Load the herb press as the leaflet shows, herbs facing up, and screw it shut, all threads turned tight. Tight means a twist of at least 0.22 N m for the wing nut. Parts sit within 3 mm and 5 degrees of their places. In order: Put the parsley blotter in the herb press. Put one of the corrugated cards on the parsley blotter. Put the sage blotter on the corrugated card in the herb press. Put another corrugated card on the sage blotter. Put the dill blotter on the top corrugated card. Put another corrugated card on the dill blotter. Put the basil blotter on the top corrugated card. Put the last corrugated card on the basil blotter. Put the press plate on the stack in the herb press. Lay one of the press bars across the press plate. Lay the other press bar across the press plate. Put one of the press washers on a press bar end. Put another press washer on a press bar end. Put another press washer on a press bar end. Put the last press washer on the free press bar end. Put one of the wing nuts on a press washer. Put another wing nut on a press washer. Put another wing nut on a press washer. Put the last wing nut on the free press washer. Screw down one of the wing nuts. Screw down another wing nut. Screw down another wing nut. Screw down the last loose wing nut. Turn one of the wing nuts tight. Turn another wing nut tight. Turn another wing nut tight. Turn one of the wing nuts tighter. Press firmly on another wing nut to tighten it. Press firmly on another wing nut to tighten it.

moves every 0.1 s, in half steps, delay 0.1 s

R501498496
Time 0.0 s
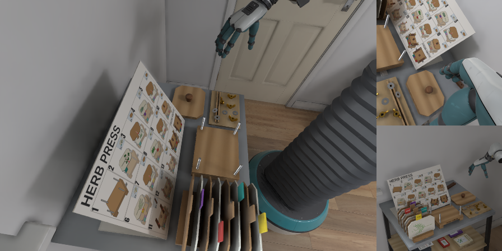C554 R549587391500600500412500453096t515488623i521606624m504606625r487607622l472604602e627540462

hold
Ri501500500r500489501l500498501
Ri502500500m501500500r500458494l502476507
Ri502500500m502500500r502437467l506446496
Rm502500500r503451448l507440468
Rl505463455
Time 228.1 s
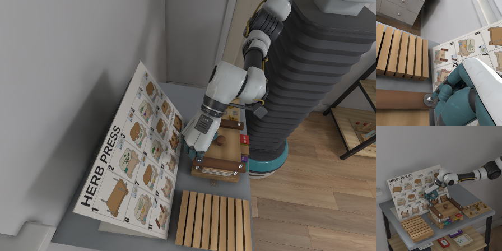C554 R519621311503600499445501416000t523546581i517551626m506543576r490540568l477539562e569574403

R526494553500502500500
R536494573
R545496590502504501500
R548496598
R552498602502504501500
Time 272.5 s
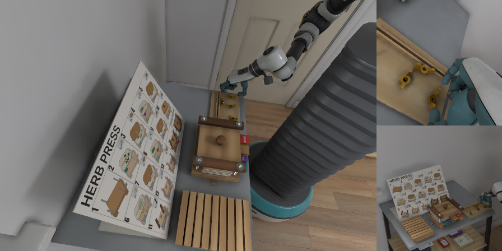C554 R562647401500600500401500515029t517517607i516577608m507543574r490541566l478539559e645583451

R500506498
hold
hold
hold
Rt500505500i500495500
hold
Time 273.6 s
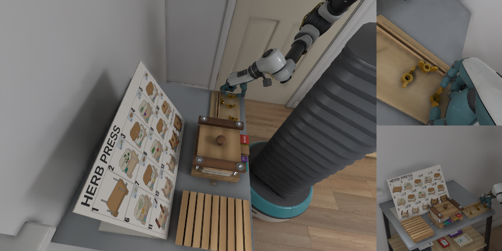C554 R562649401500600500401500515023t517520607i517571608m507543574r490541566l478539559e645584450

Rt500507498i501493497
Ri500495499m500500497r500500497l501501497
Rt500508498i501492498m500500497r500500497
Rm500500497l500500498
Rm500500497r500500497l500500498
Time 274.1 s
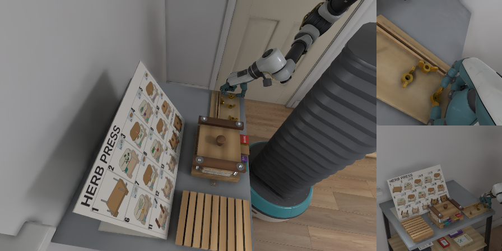C554 R562649401500600500401500515021t517522606i517571607m507544569r490541562l479540556e645584450

Rm500500497l500500498
Rm500500497r500501497l500501498
R501494498
R501486498m500500497r500501498l500501498
R495474489
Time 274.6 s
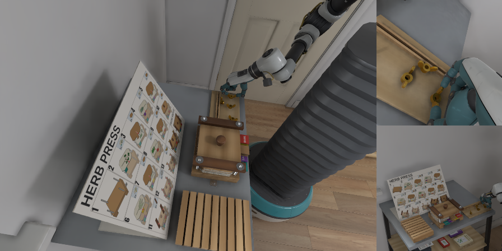C554 R562649401500600500401500515020t516522607i517571608m507544565r490542558l478541553e645584450

R490460476500498500500m500501498r500501498
R478452452500494500500
R466450428500490500500
R458454407500488500500
R454456398500488500500
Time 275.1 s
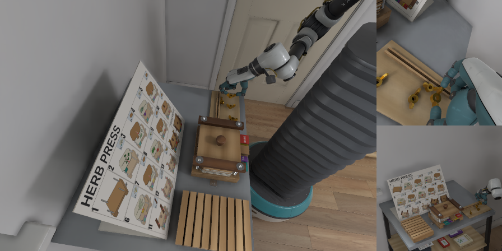C554 R557639390500600500401500510021t516522607i517571608m507545563r490543556l478541551e641587445

R451458395500486500500
R451456393500486500500
R451456393500486500500
R451456395500486500500
R451458395498486500500
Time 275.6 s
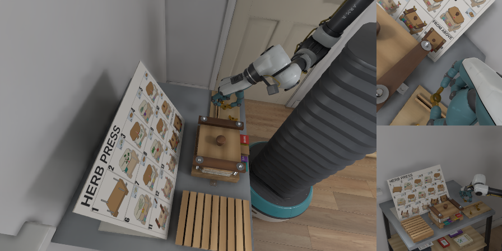C554 R544628364501600500400501498021t516522607i517571608m507545563r490543556l478541551e632597415

R451456395498486500500
R451460395498486500500
R451466395500486502500
R450474391500486502500
R450482389498486500500
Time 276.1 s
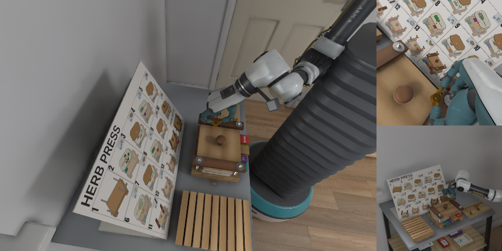C554 R531619337501600500401501486021t516522607i517571608m507545563r490543556l478541551e619595387

R453492394498488500500
R458498403498488500500
R466500422498490500500
R477502450499494502500
R490502476499496502500
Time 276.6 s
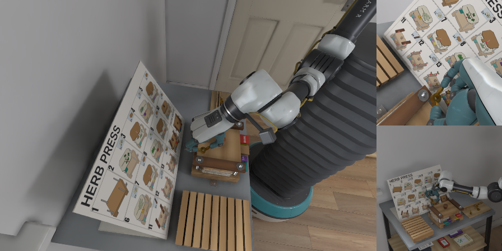C554 R520618312501600499403501475021t516522607i517571608m507545563r490543556l478541551e608583367

R498500490
hold
R502498500
hold
hold
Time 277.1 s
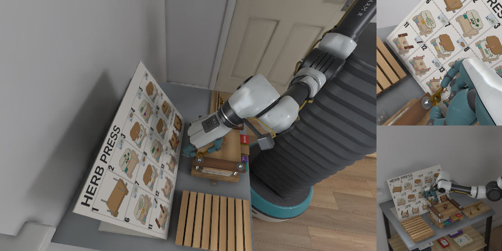C554 R519619310501600499403500474021t516522607i517571608m507545563r490543556l478541551e606581365

hold
hold
R504496501
R507494502
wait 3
R502498501500500498500
R502502501497500497500
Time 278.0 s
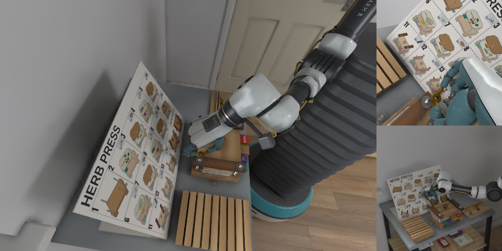C554 R519619310501600499403500474021t516522607i517571608m507545563r490543556l478541551e607581365

R500504502495500497500
R502506501495500497500
R502506500497500497500
R502508500
R502506500
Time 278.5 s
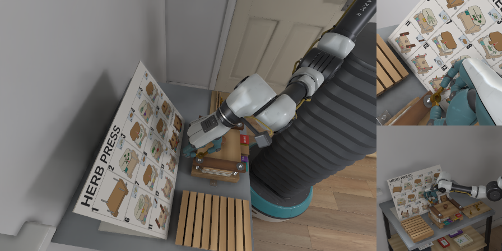C554 R519621311504600496403503474021t516522607i517571608m507545563r490543556l478541551e606582366

R502506501
R502506501
R502508501
R504508499
R504506499
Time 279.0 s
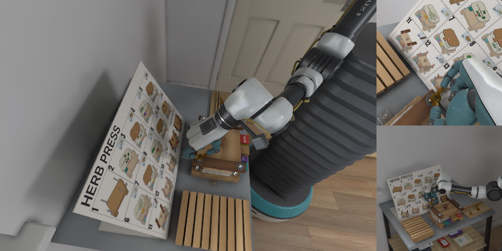C554 R519624311504600496403503474021t516522607i517571608m507545563r490543556l478541551e606582366

R502504500
R502496500
hold
hold
hold
hold
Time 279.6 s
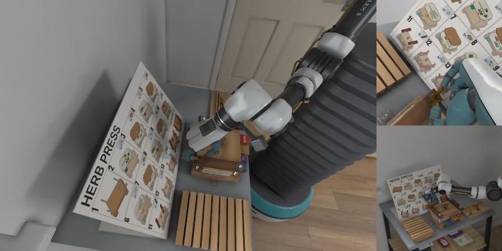C554 R519625310504600496403503474021t517522607i517571608m507545563r490543556l478541551e606582366

hold
Rt501507497i501492498
R502496501t501503499i501496499
Rt500499500i500501500
Rt500497500i500502500
Rt499495500i499505500
Ri499505500
Rm500499503r500499502l500499501
Rm500499507r500499504l501497503
Rm500498507r500497505l501498505
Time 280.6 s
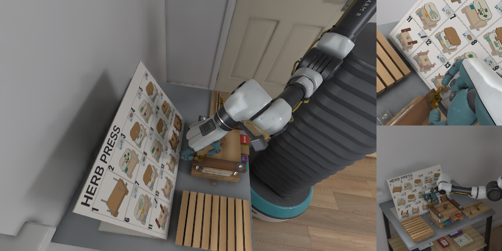C554 R519625311504600496403503474029t516517607i516576608m507544563r490542556l478541551e606582366

R505492503m500500506r500499506l500499503
R508484508m500501505l500500502
R517474527500502500500r500501503l500500502
R529466549500504502500r500500502
R541466572500504502500r500500502l501500502
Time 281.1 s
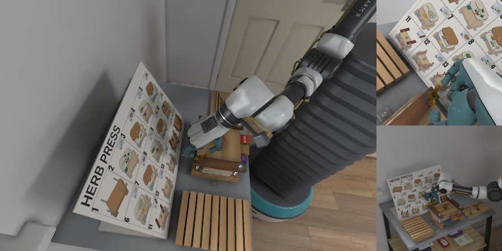C554 R520622313504600496403503475029t516517607i516577608m507544573r490540564l478539556e607583368

R550468586502506501500
R554480594502506500500l500500502
R553496596502506500500
R552516594502506501500l500500501
R552532592502506501500
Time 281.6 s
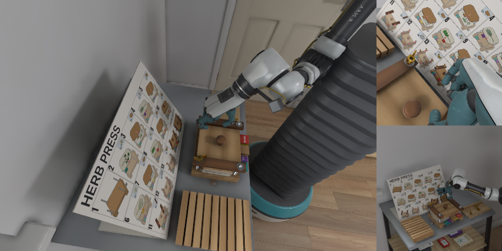C554 R532617334502600496402502479029t516517607i516577608m507544574r490540566l478539559e617593385

R551544590502506500500
R549548591502506500500
R549548591502506501500
R551548588502506501500
R551550590502506501500
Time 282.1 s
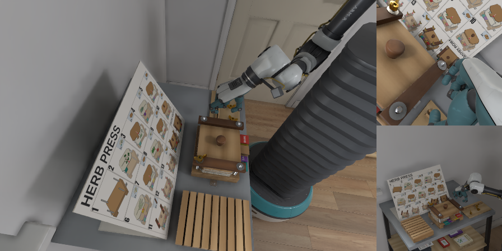C554 R544628358501600498401501485029t516517607i516577608m507544574r490540566l479539560e630598411

R549550591502506501500
R545546584502506501500
R542546576
R533538558502504500500
R522526538
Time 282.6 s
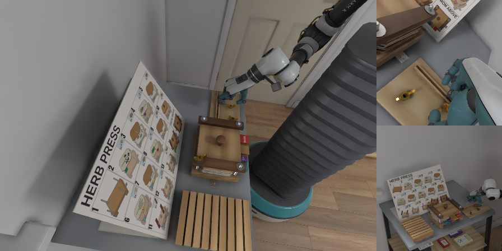C554 R556641380500600499401500489029t516517607i516577608m507544574r490540566l479539560e641592436

R510514516
R503508505
hold
hold
R501498498
